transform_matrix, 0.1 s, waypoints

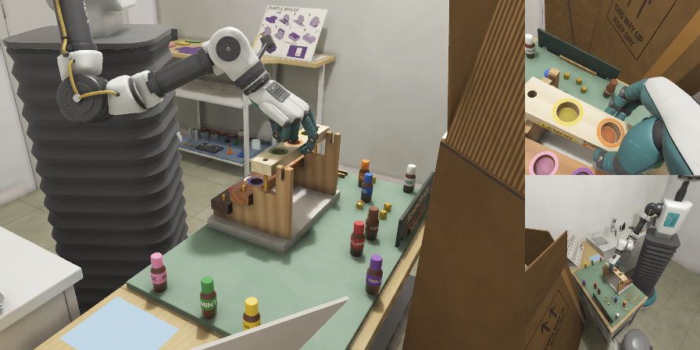R 471 -320 182, 13 22 -97, 87 -50 0, 39, tips 16 19 124, 23 73 125, 6 73 126, -10 43 55, -22 42 50. Base. Camera 440 -1154 513, -3 90 -43, 100 4 0
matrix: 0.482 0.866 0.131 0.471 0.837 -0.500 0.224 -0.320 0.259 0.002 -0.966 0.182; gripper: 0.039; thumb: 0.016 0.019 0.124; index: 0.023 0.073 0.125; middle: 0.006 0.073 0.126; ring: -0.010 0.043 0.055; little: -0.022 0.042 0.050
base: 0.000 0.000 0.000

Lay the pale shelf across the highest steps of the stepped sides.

matrix: 0.486 0.864 0.133 0.471 0.835 -0.504 0.222 -0.321 0.258 0.003 -0.966 0.183; gripper: 0.025; thumb: 0.016 0.035 0.122; index: 0.022 0.066 0.123; middle: 0.006 0.064 0.123; ring: -0.010 0.042 0.056; little: -0.021 0.042 0.050
